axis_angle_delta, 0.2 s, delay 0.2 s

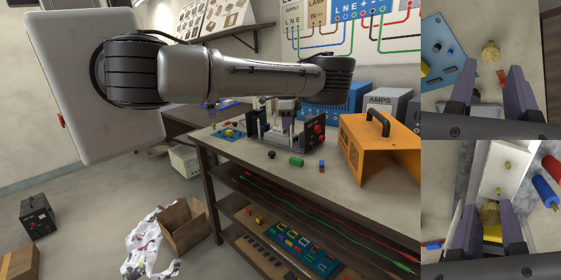R 591 -79 87, 0 0 -100, 88 48 0, 22. L 524 351 84, 0 0 -100, 49 87 0, 32. Base. Camera -73 -613 395, 47 80 -37, 82 -55 -16

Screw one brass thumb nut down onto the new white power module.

right position: 0.0 0.0 -0.1; rotation: 0.00 0.00 -1.00 16.8; gripper: 0.0
left position: 0.0 0.0 0.0
base: 0.0 0.0 0.0
